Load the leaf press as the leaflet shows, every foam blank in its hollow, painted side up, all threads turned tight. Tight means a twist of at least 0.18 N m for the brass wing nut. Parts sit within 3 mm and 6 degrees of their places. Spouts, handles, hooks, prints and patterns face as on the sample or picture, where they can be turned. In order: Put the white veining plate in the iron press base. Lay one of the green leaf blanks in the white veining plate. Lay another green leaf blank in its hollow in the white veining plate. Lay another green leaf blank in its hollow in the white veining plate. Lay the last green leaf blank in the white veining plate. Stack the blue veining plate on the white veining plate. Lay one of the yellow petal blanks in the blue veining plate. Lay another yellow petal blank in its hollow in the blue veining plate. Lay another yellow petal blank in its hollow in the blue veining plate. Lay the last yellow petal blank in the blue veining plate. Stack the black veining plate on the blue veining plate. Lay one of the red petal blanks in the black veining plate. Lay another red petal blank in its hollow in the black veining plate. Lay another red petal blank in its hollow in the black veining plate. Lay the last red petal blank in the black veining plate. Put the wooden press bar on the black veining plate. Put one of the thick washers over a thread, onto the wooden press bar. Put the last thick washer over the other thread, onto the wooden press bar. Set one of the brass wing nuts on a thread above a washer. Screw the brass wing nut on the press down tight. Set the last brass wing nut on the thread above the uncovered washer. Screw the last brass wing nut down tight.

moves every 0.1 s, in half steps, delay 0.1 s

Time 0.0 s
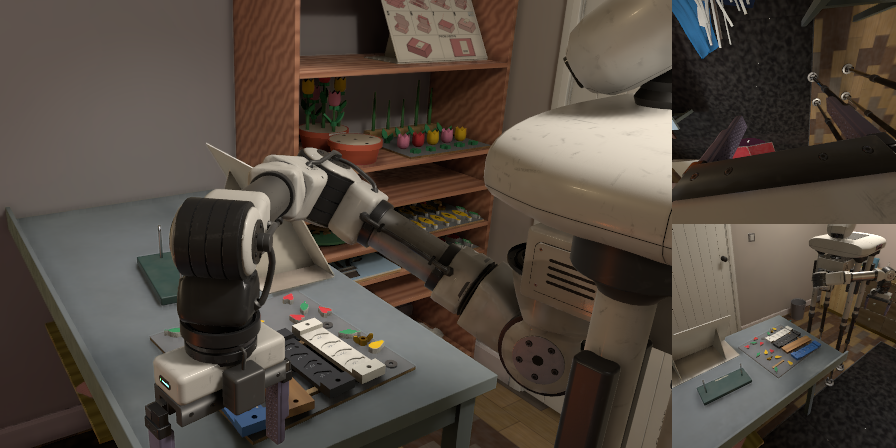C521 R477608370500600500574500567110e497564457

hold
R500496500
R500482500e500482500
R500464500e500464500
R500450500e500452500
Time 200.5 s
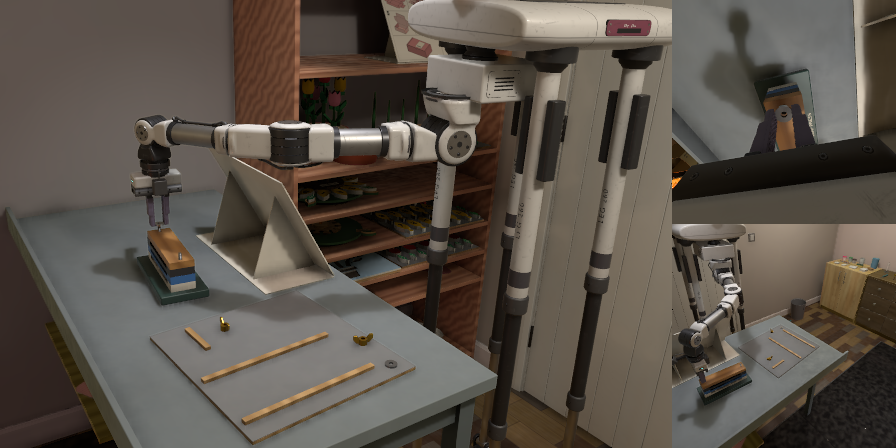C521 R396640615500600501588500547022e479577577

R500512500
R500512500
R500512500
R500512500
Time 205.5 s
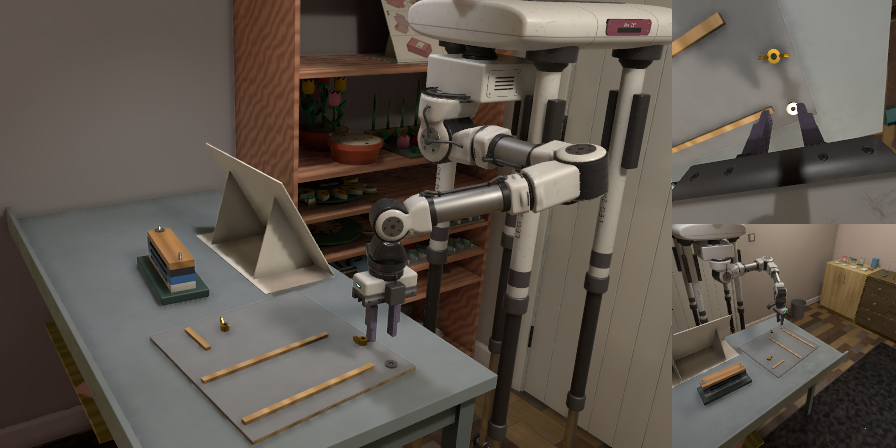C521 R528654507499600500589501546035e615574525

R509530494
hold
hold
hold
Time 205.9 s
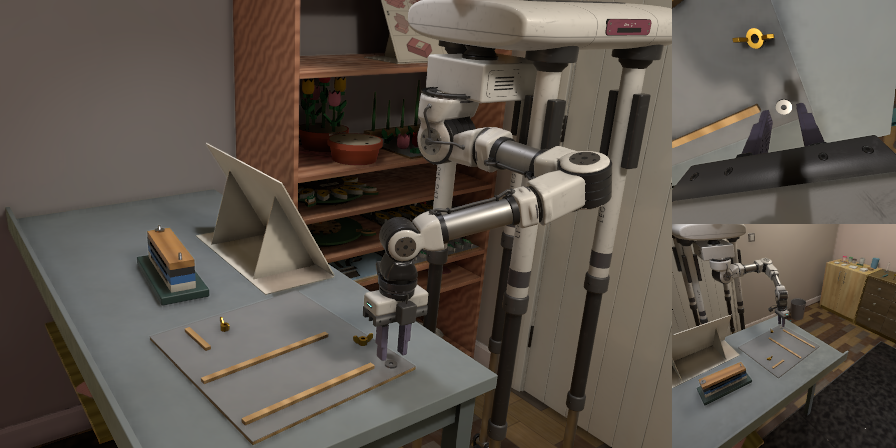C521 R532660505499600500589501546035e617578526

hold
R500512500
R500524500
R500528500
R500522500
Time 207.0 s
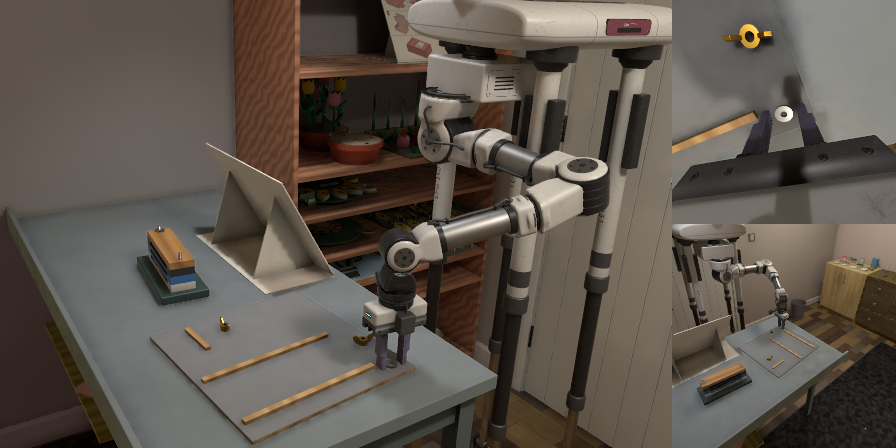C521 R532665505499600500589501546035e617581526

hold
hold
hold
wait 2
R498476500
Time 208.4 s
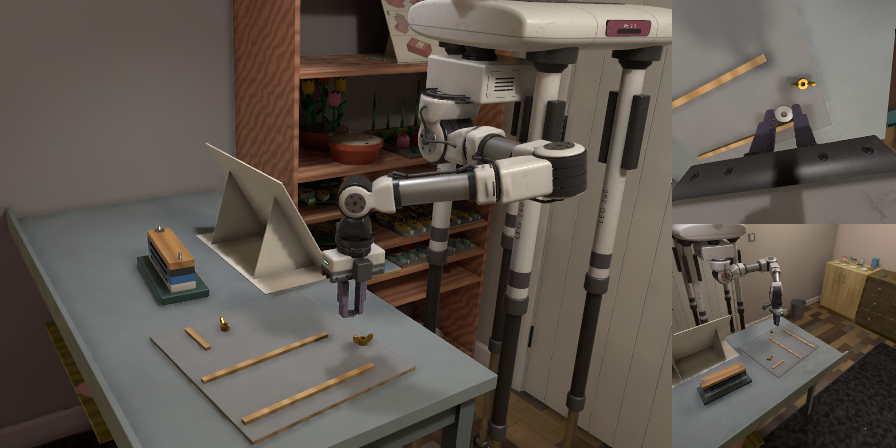C521 R510644518500600500589500546023e602572518

R398486561e394496471
R398486561
R398486561
R400488560
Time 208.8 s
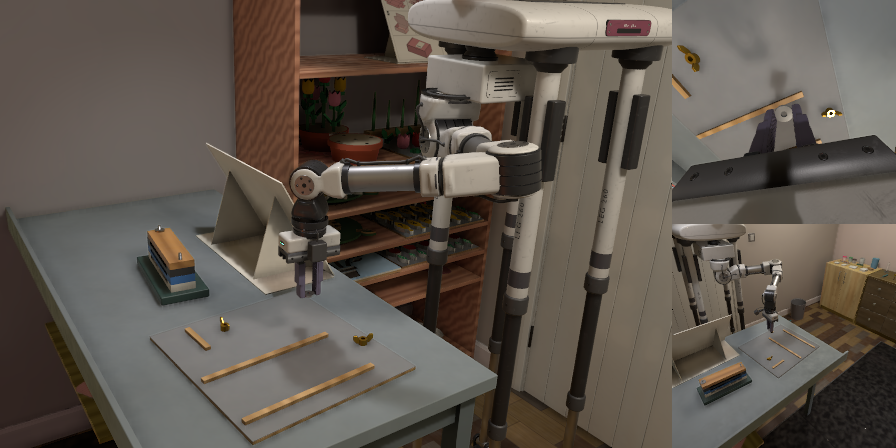C521 R489641531500600500589500546023e580570512

R400488560e381496501
R398486561e381492509
R398486561e383496517
R398486561e390504521
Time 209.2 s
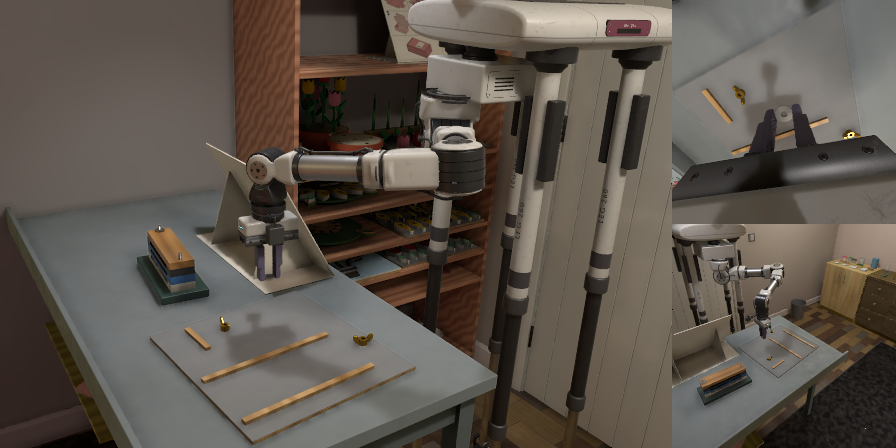C521 R468639544500600500589500546023e555570512

R397486559e390498530
R399488558e390498538
R400490560e392502546
R398490561e399506550
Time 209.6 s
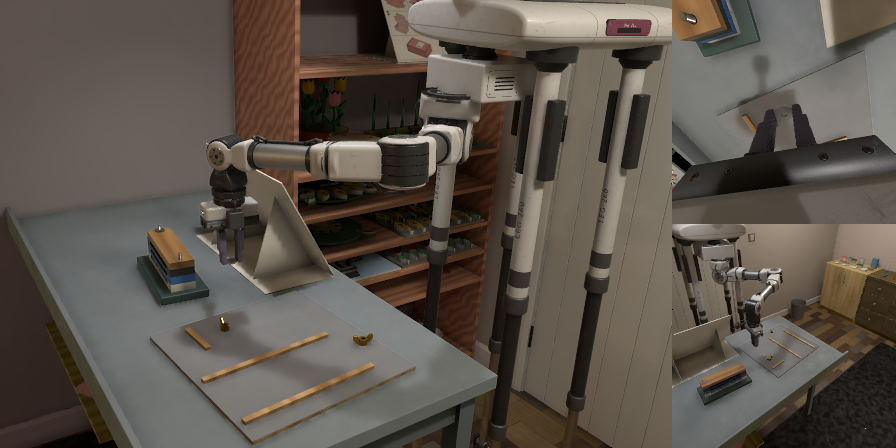C521 R444636558500600500589500546023e527570520

R398492561e403502557
R401496560e405502565
R408502554e417510564
R430514540e437512553
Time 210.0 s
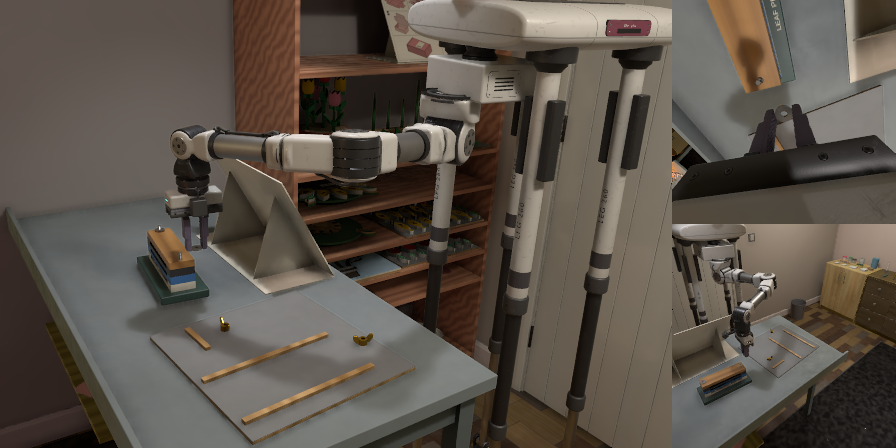C521 R427635569500600500589500546023e511571530

R455522526
R480518511
hold
hold
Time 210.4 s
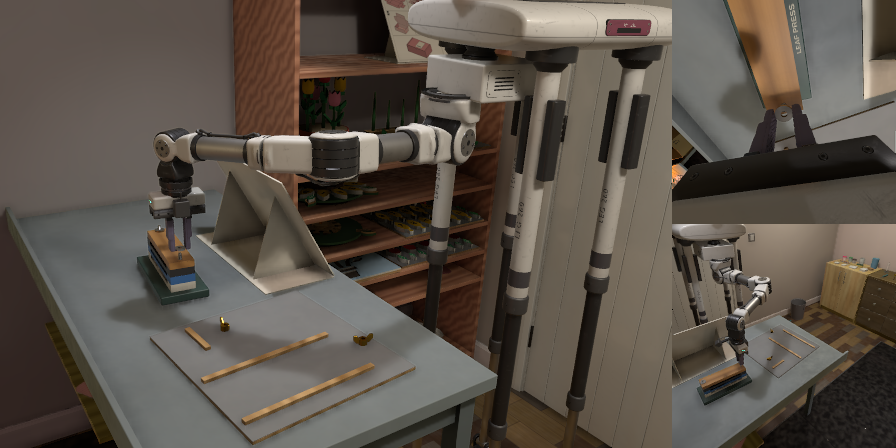C521 R418638574500600500589500546023e502573538

hold
hold
R500502500
R500504500
R500508500
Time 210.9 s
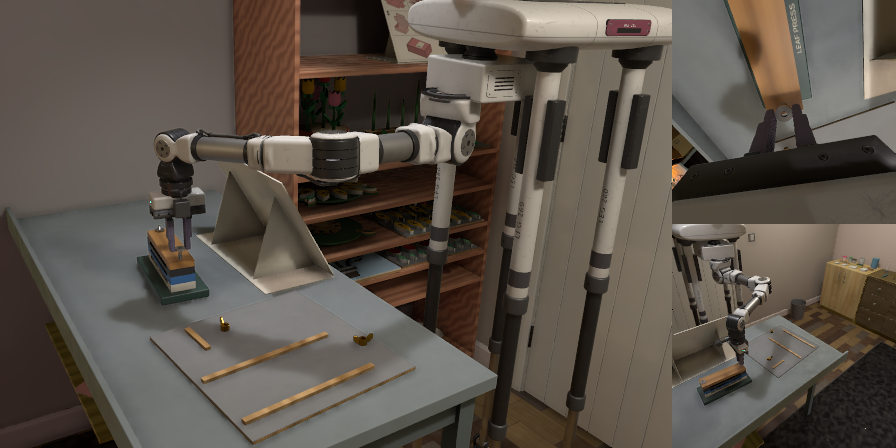C521 R418638574500600500589500546023e502574538

R500510498
R500512498
R500512500
R500512500
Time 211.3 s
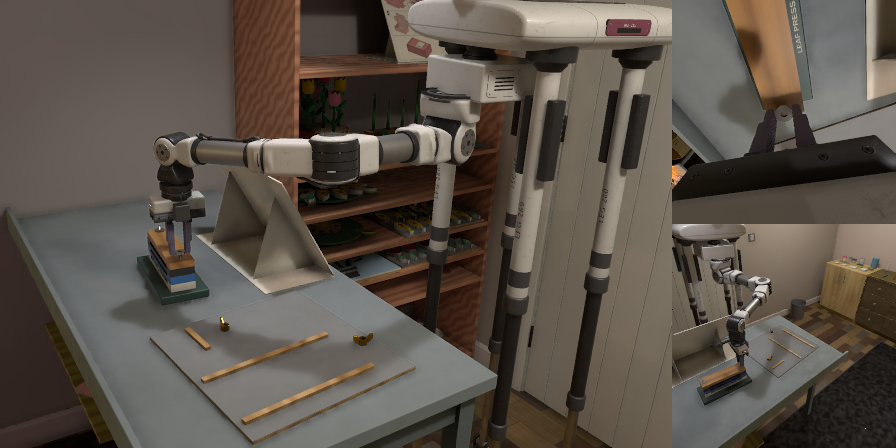C521 R418640573500600500589500546023e502574538

R500512500
R500512500
R500512500
R500510500
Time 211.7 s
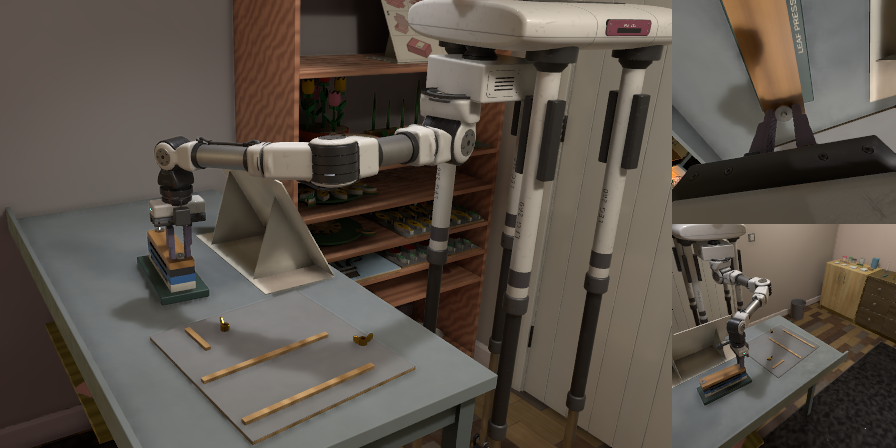C521 R418643573500600500589500546023e502576538

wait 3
R500500500500500500510
R500500500500500500509
hold
hold
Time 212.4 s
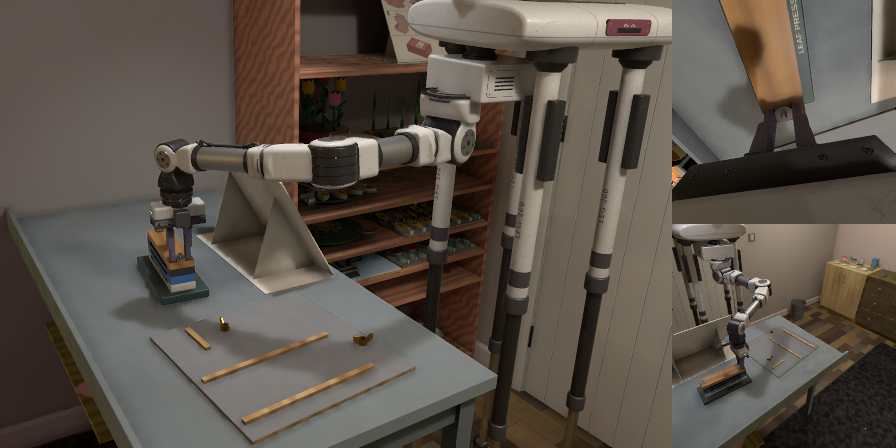C521 R418644573500600500589500546023e502577538

hold
hold
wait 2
R500482500
R505466495
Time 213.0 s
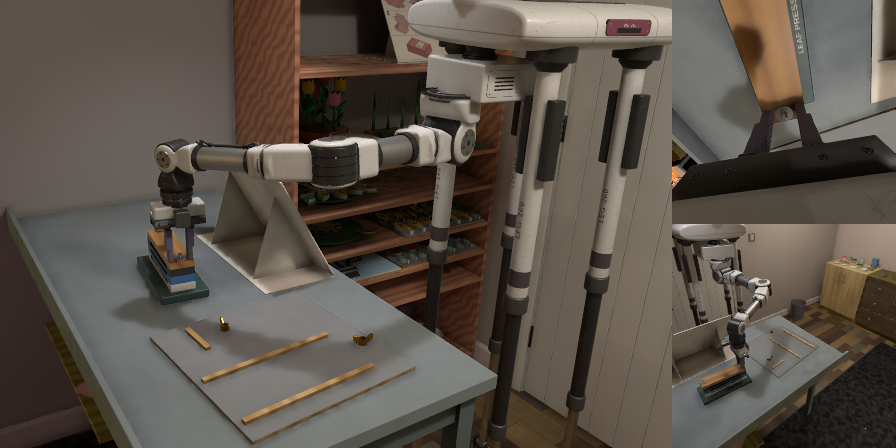C521 R418643573500600500589500546032e502576538

R520470474500498500500e525482477
R539490449502496500496e544488460
R554506429e561496448
R563514420500496500500e569500446
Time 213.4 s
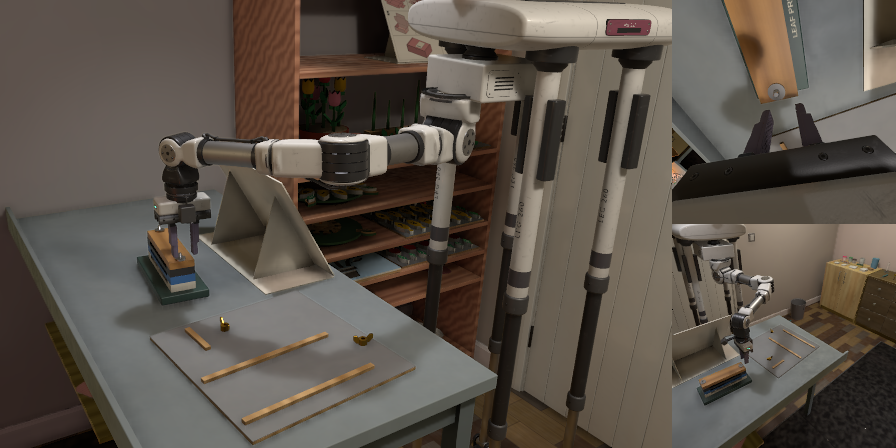C521 R424639566500600501588500547032e506574534

R566520418500494500500e572504449
R566524416500494498500e577510452
R566530416500494498500e576514456
R563534420e571514462
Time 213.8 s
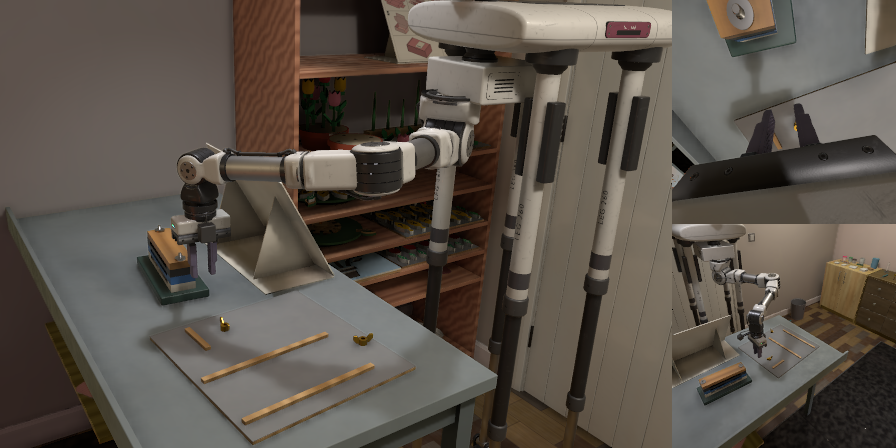C521 R438644547500600500586500551028e525575521

R557548430500496500500e563518470
R547554441500496500500
R531552459500496500500
R516546480
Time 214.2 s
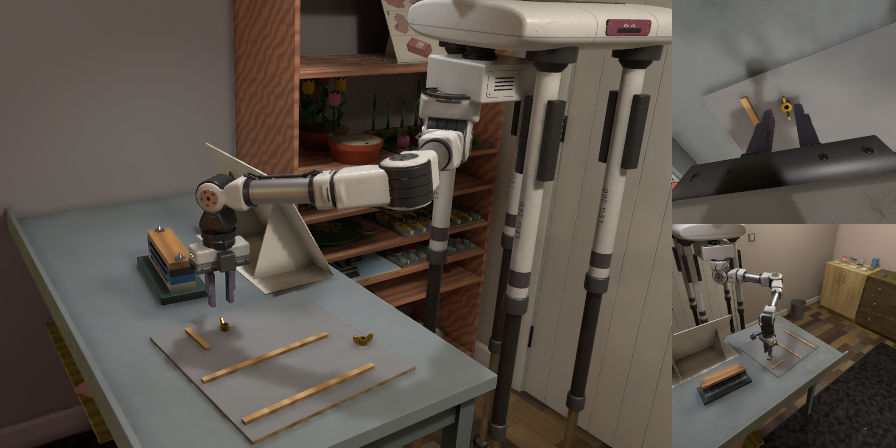C521 R448653535499600500585500553028e534578517

R505528495
hold
hold
R500500500
R500504500
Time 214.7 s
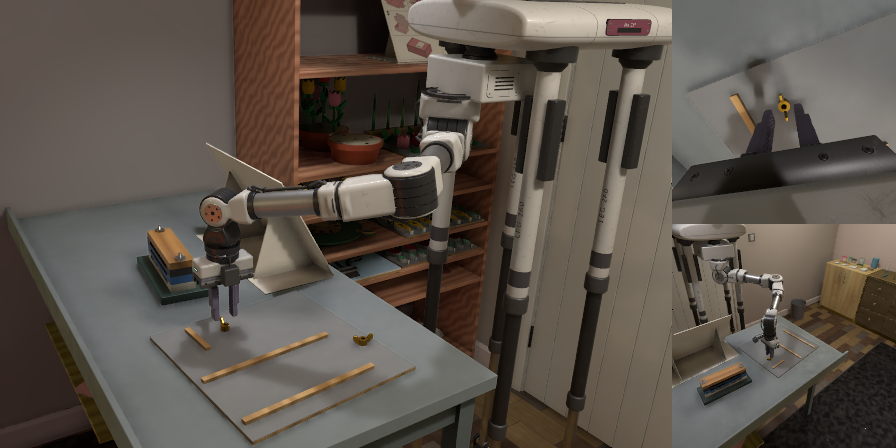C521 R449658534499600500584500554028e536582516

R500516500
R500530502
R500534502
R500528500e497510503
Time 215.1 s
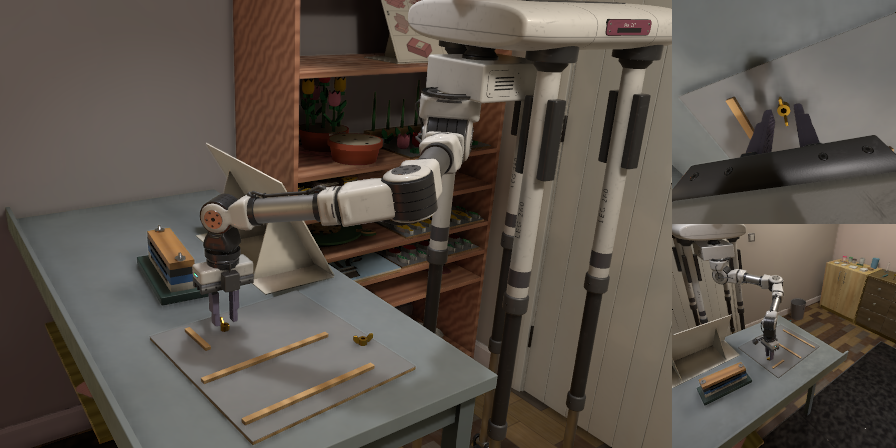C521 R449662534500600501584500554028e536584516

R500516500e494498501
Re500500500
hold
R500498500500500500482
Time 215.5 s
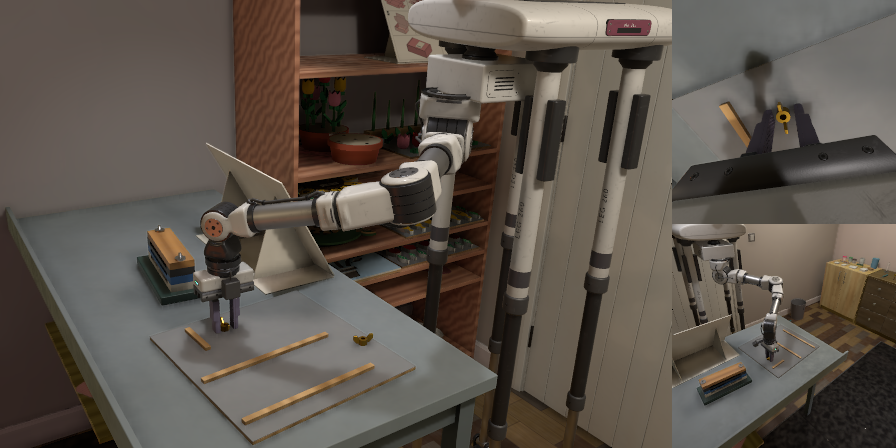C521 R449665534499600500584500554028e536585516

hold
R500500500
hold
hold
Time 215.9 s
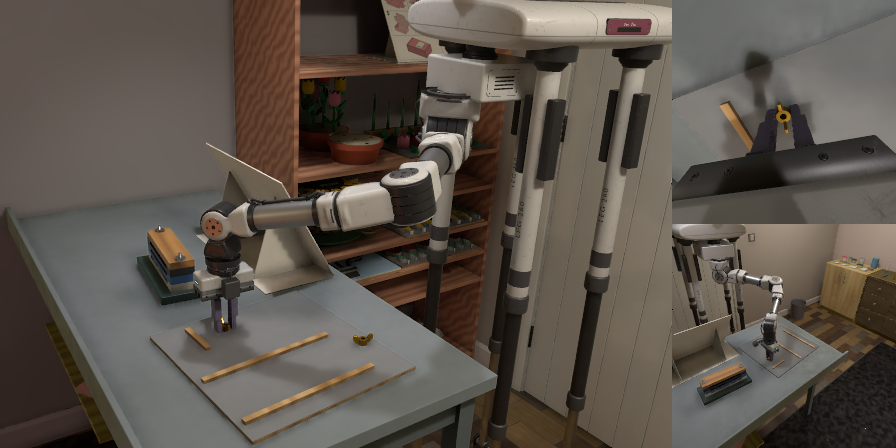C521 R449665534500600500584500554018e536585516

hold
hold
R500500500500500500493
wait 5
R500476500
R497450503
R487422516e492456500
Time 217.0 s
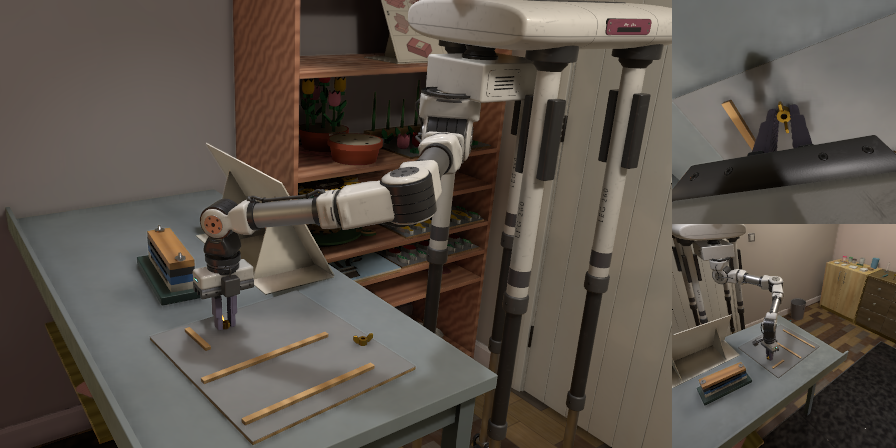C521 R449662534500600500584500554017e536585516

R478412534e477452506
R463416557e459456516
R452430574e444468524
R445450584e430476534
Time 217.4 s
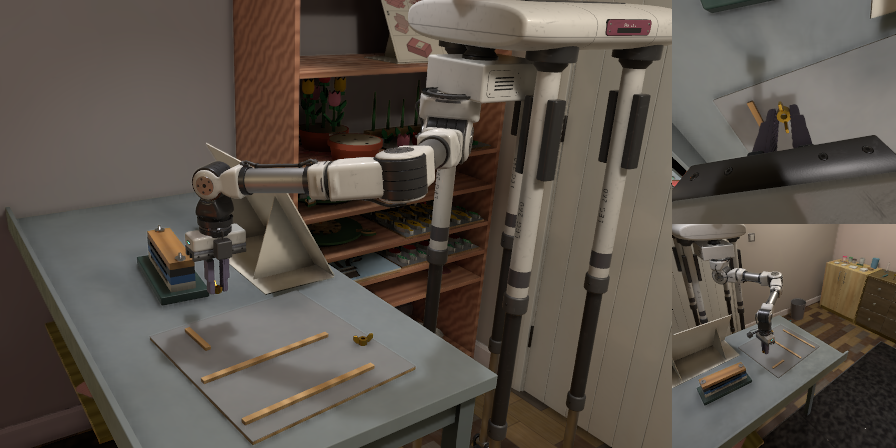C521 R442644545500600500584500554017e529575519

R439460587
R440470591
R439474594e426492549
R437476596e422488559
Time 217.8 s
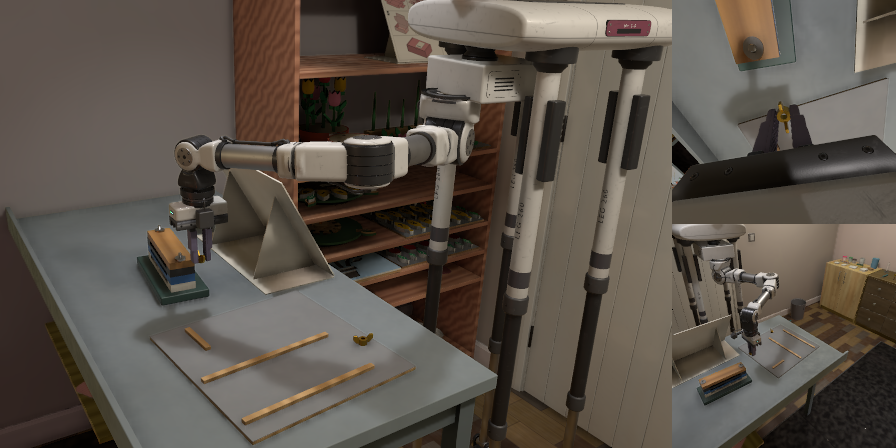C521 R431637561500600500584500554017e517572525

R437480594e423488564
R439482594
R439478594
R439482596e435494578
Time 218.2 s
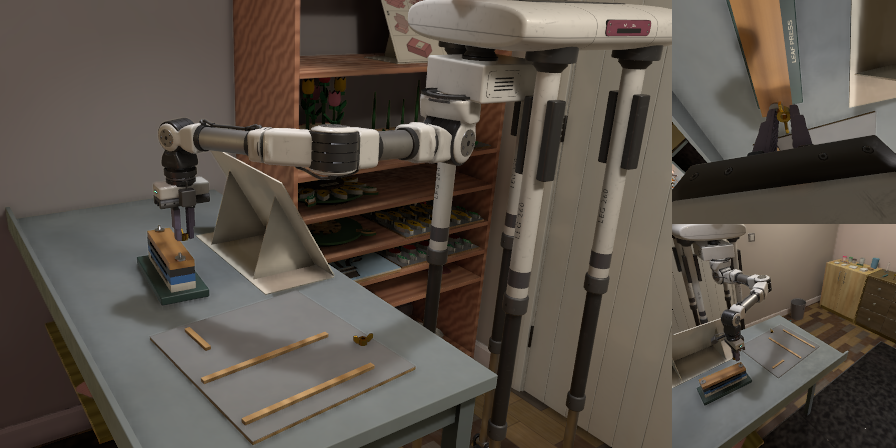C521 R419633580500600501584500554017e502571538

R437484594
R437488594
R437496596
R440508591e448508606
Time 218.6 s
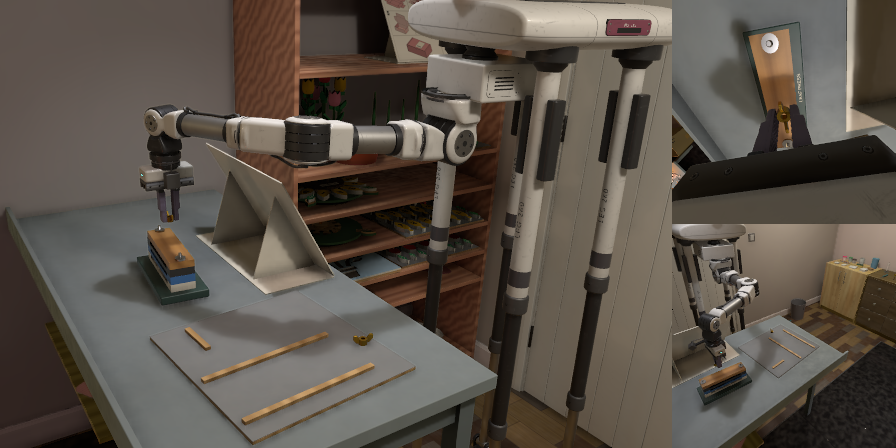C521 R404630603500600501584499554017e485571561

R446522581e459514601
R464534554e474520570
R482542527e485522539
R493530506
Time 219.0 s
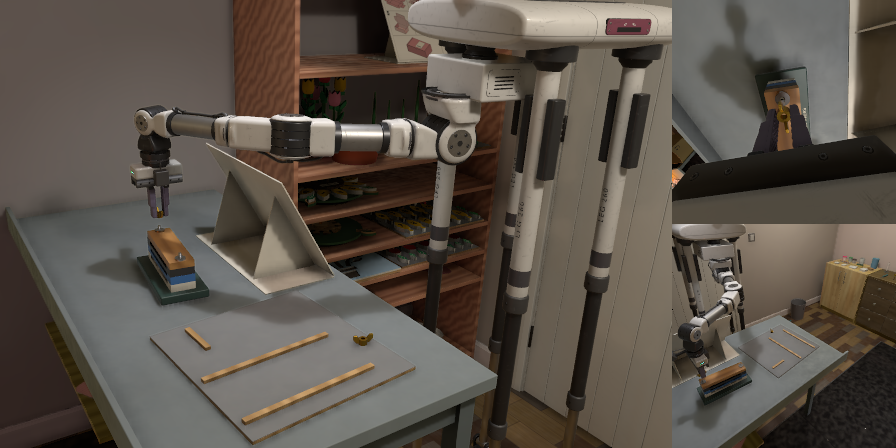C521 R397635615500600500584499554017e479573576

hold
hold
hold
hold
Re500484502
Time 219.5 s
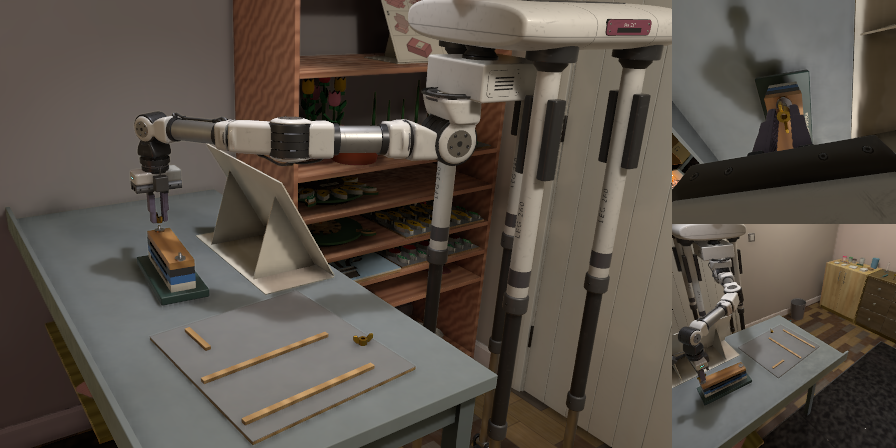C521 R397638615500600501584500554017e479575577

Re500466506
Re499458511
Re499458513
Re500462515
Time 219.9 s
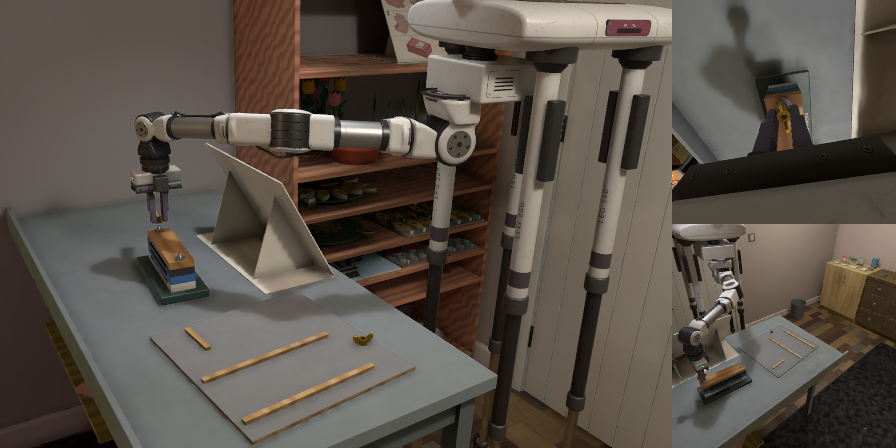C521 R397638615500600500584500553017e479570578

Re500464516
Re500466518
hold
hold
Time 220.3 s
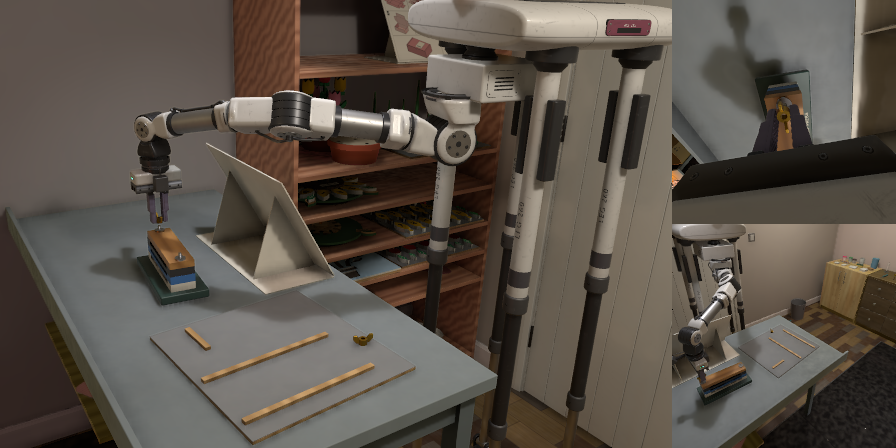C521 R396638615500600501584500553017e479562582

hold
R500500498
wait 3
R499502502
R499506502
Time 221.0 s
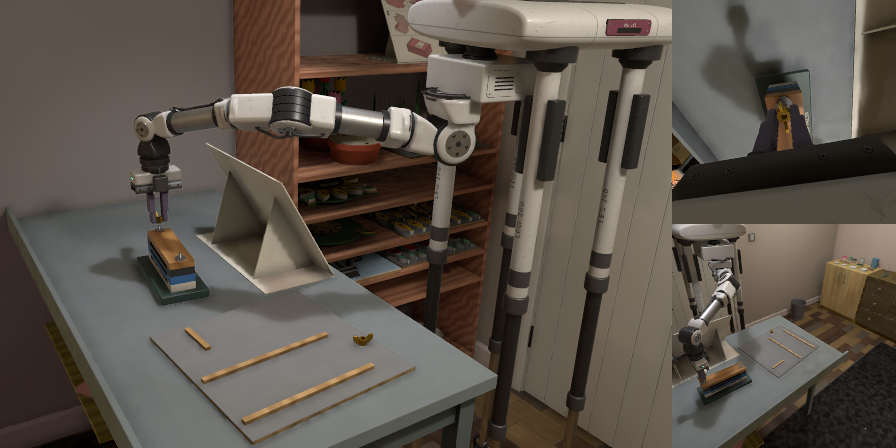C521 R396638615500600501584500554017e479562582

R500510502
R500512500
R500512500
R500512500
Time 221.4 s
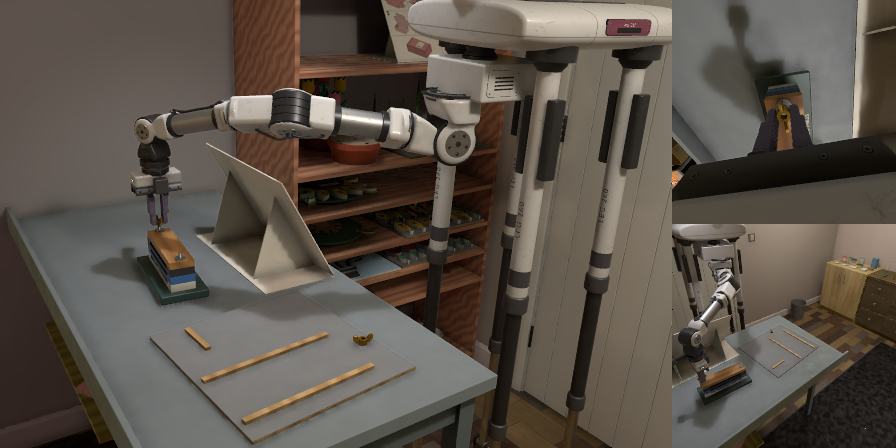C521 R396640615500600501584500554017e479563582

hold
hold
hold
R500502500500538500500e500498502
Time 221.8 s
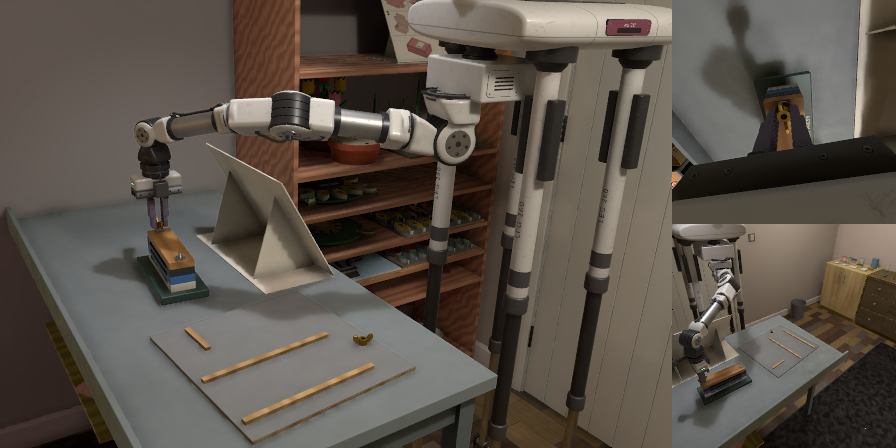C521 R396641615500600501584500553017e479564582

R500502500500576500500
R500502500500596500500
R500502500500598500500e498508499
R500502500500598500500
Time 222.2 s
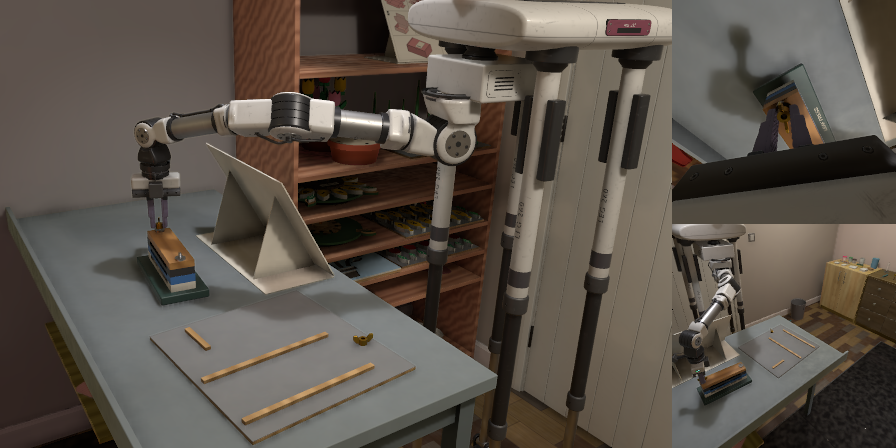C521 R396641615500600501599500514017e479565582

R500502500500598500500
R500502500500600500500e502508493
R500500500500600500500
R500500500500598500500e501506496
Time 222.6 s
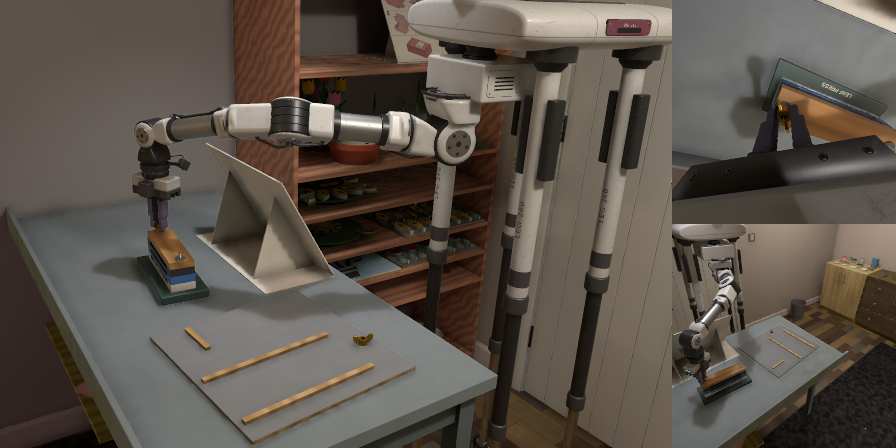C521 R396641615500600500585500447017e479566581

R500498500500592500500
R500498500500560500500
R500498500500524500500
hold
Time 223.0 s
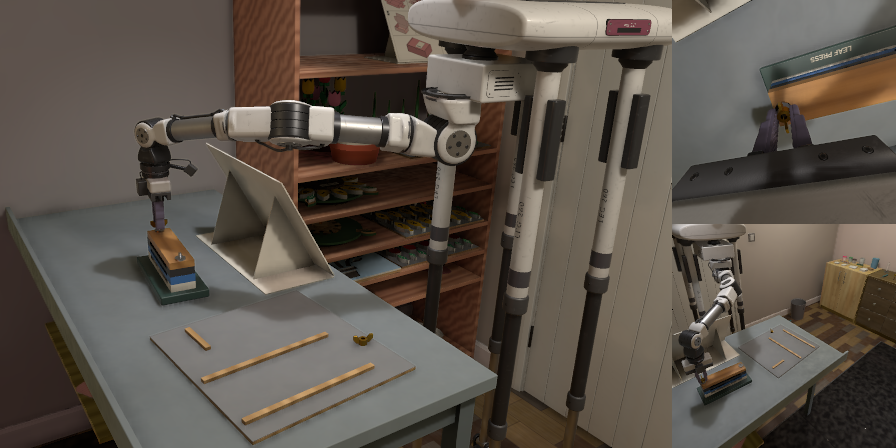C521 R396641615500600500540500408017e479568580

hold
R500498500500500500529
hold
hold
hold
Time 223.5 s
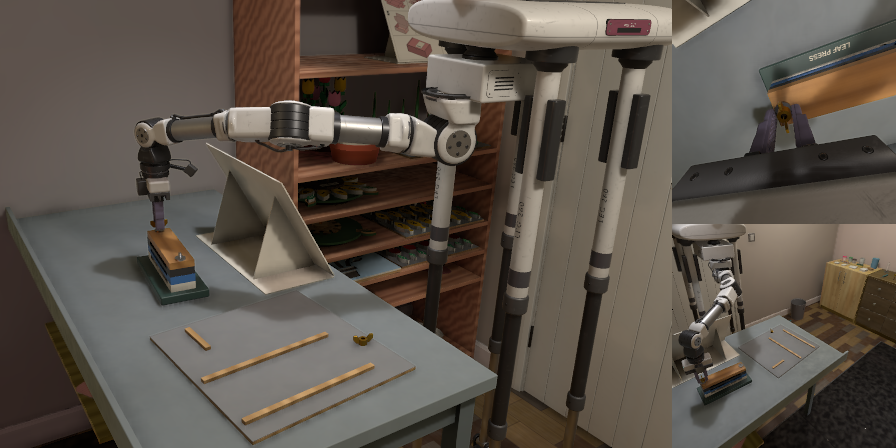C521 R396641615500600500538500408030e479568580

hold
hold
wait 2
R509488496495488495500
R521478493491476490500e500480510
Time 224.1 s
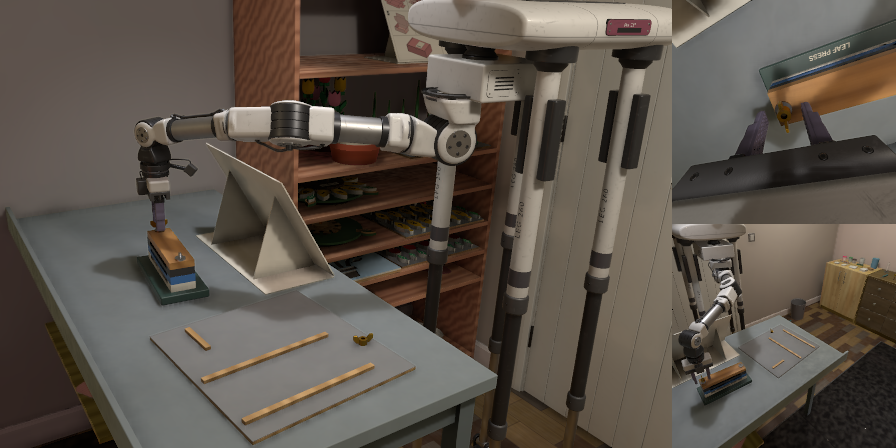C521 R397641615501600499541499409046e479567580

R532480494493468487500e500478506
R540492494495468487500
R538498486493468487500
R530498478489468490500
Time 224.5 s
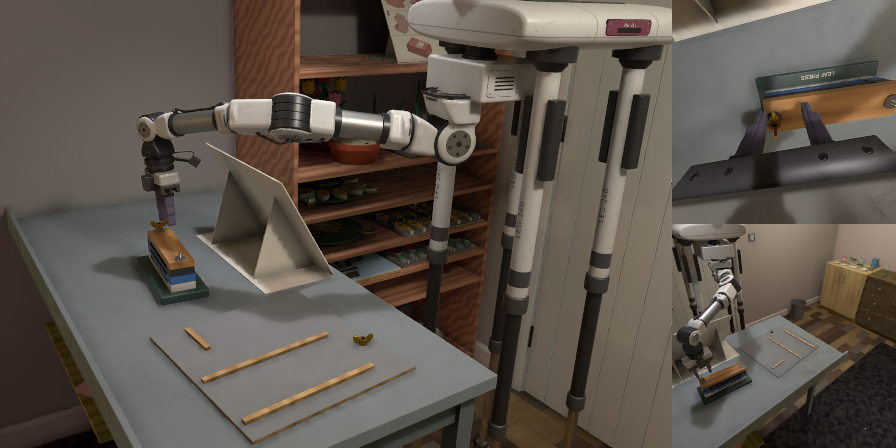C521 R403638614509599496558491419046e479564580

R515496469486468495500
R504498466485468500500
R491498471487468505500
R479500481490468509500e499496513
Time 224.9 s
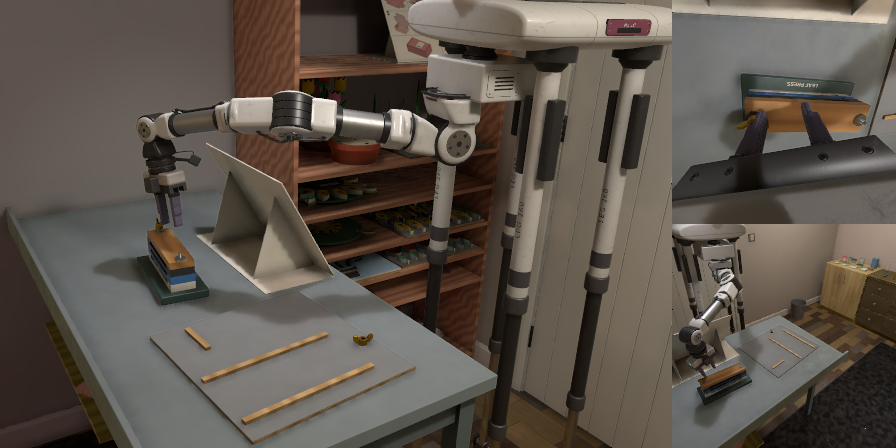C521 R406638608514599490574483435047e480563579

R469502493495466514500
R467504508500466515500
R470506522505468513500
R477504532509470510500
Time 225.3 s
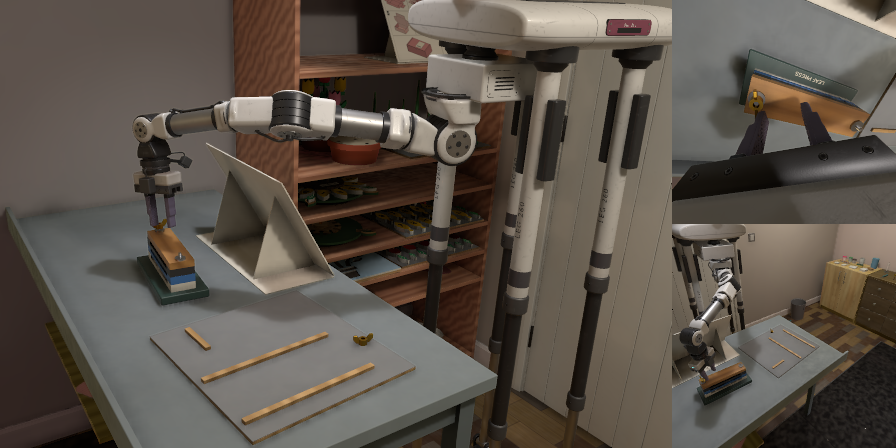C521 R400638608507599491590490457046e479564582

R488504542514470505500
R501502545515470500500
R515500542513468495500e502496501
R526498537510468491500
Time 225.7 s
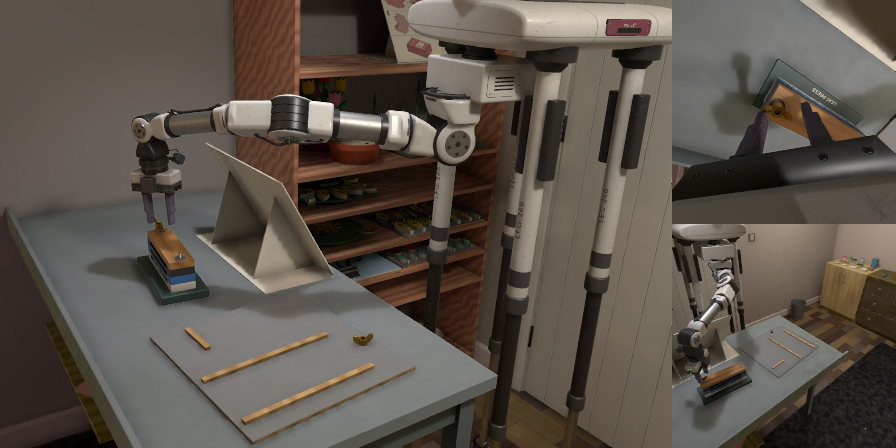C521 R399638615506600500597494475046e478566583

R532496523505470488500
R537498509501470487500
R534498496497468486500
R529498485493468487500
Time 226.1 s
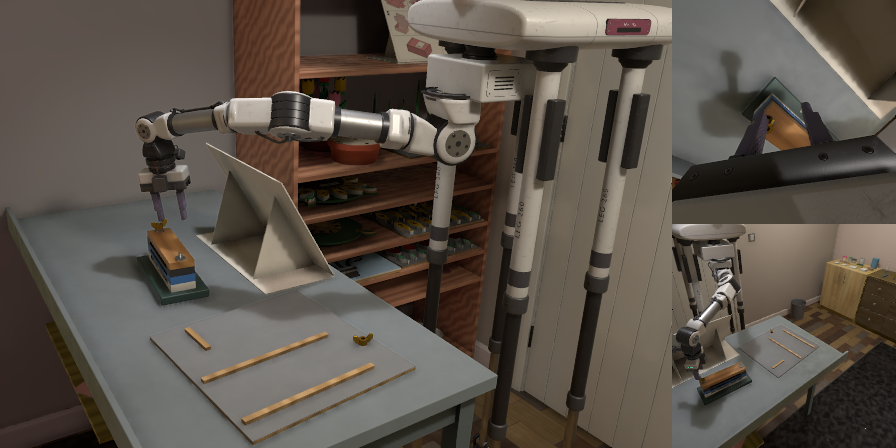C521 R405638620513599505599487496047e479564582

R517498475488468493500
R505500470485468498500
R488502470486466503500e501490504
R475502475490466509500
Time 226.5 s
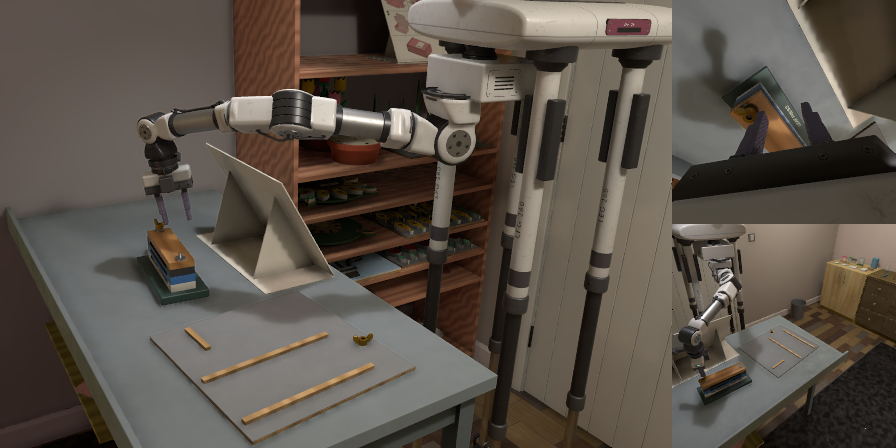C521 R408638615517599500596483520046e480562580

R467504490493468512500
R461504501497468513500
R460504514503468514500
R466502529507470513500
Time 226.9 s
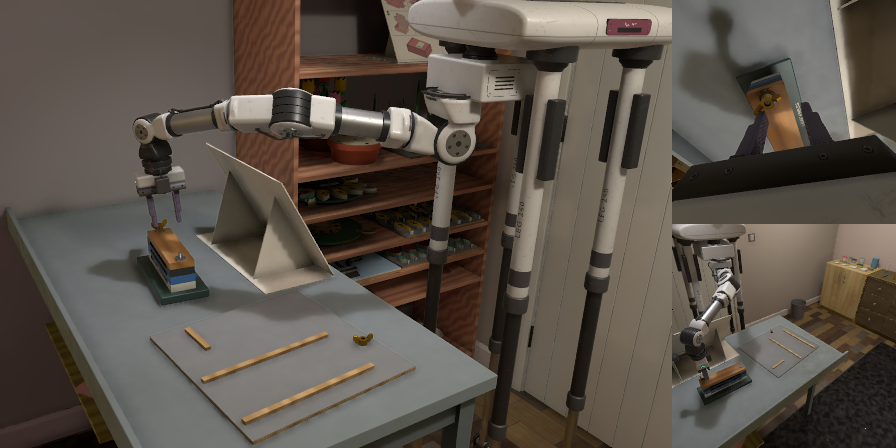C521 R401638613509600500590492543046e479562582

R477500539510470508500
R486498545513470503500e499504513
R502498543514470499500e500496502
R515498535513468495500e500494494
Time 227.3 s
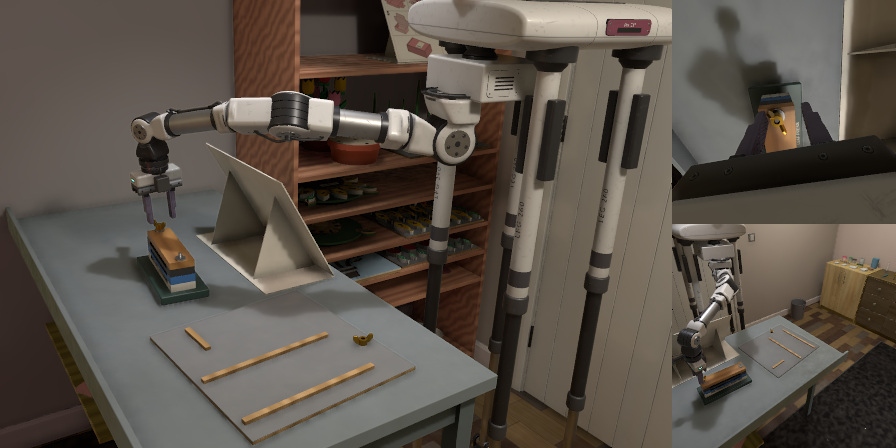C521 R397639621504600509579491561047e478564584

R525496525508468490500e503492489
R531498515505468486500e501492489
R531498501499468486500
R525502485493468487500
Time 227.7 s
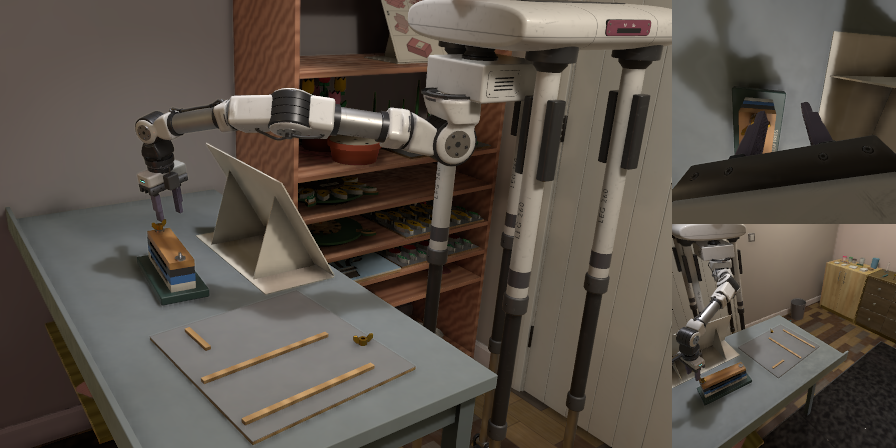C521 R402638625508598515562483577047e479563583

R517502475489468490500
R504502468486468495500e501502489
R487502466486468501500
R474504471489468507500
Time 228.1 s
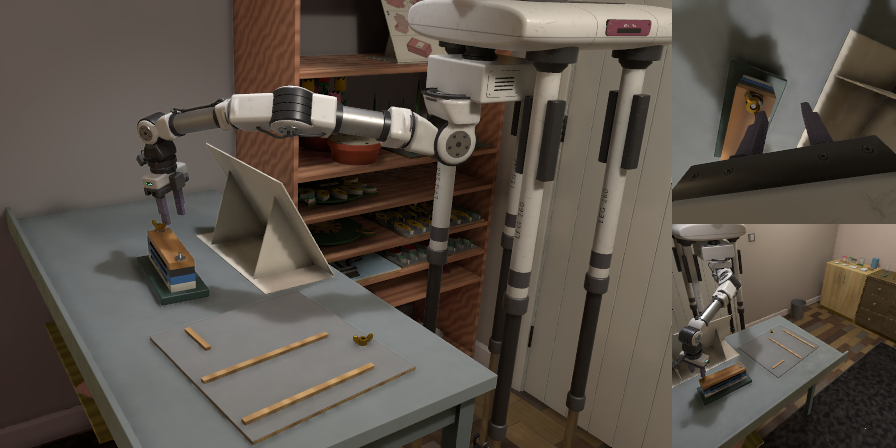C521 R404638620510599509540488591045e480562581

R465504476492468510500
R457502486495468514500
R456500505500468515500
R459500518505468513500
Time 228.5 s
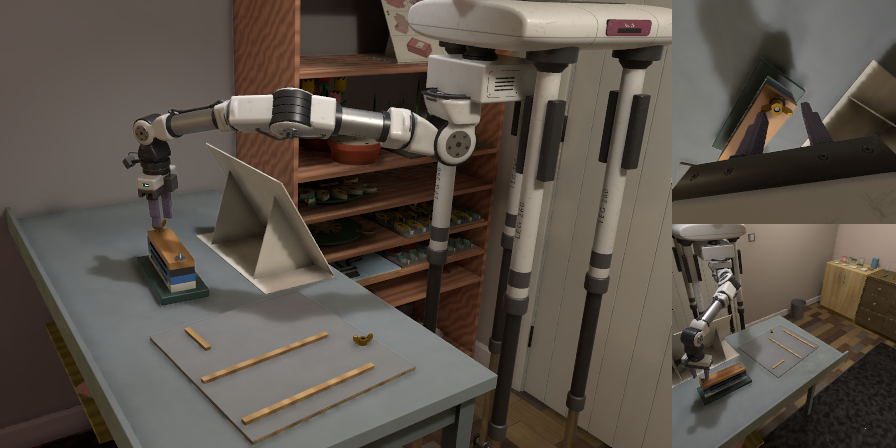C521 R396639617500600507518493598046e479563582

R468498529511470510500
R480498534514470505500e497504511
R493496537513468501500e498496509
R507496537513468495500e501492504
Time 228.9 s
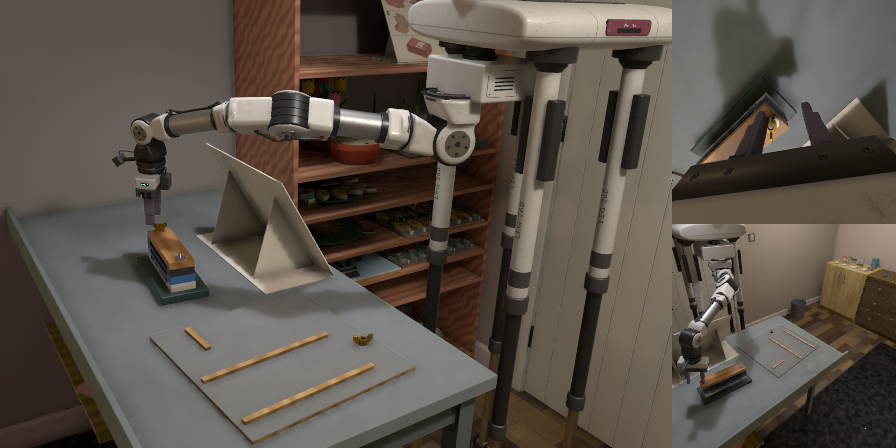C521 R391638623494599514496486599047e478564584

R519498528510468489500
R526500514505468486500
R529502499500468485500
R527502485497468488500e504496476
